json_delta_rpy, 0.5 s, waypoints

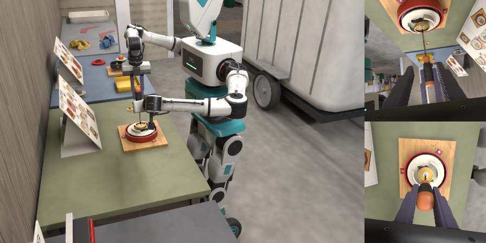R 437 -12 1098, 0 0 -100, -96 27 0, 29. L 458 121 1105, -16 -87 -47, 98 -18 0, 48. Base. Camera 885 1314 1745, -40 -77 -50, -89 46 0

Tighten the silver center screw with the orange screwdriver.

{"right": {"position": {"x": 0.0, "y": 1.4, "z": 0.5}, "rotation": {"roll": 0.1, "pitch": -0.1, "yaw": 65.8}, "grip": 0.00}, "left": {"position": {"x": 0.0, "y": 0.0, "z": -0.1}}, "base": {"forward": -0.2, "left": 0.0, "turn_left": 0.0}}
